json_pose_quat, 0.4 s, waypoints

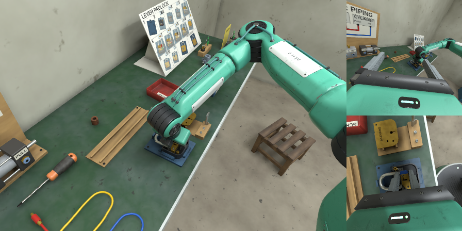R 465 -411 43, -15 -45 -88, -95 30 0, 27. L 506 69 316, 42 -90 -7, -89 -43 15, 110. Base. Camera 410 115 675, 10 -71 -70, -98 -21 7
{"right": {"position": [0.465, -0.411, 0.043], "rotation": [0.199, 0.574, -0.781, 0.144], "gripper": 0.027}, "left": {"position": [0.506, 0.069, 0.316], "rotation": [0.409, 0.645, -0.347, 0.545], "gripper": 0.110}, "base": [0.000, 0.000, 0.000]}

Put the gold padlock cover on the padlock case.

{"right": {"position": [0.465, -0.414, 0.064], "rotation": [0.196, 0.585, -0.774, 0.142]}, "left": {"rotation": [0.409, 0.644, -0.347, 0.546]}}
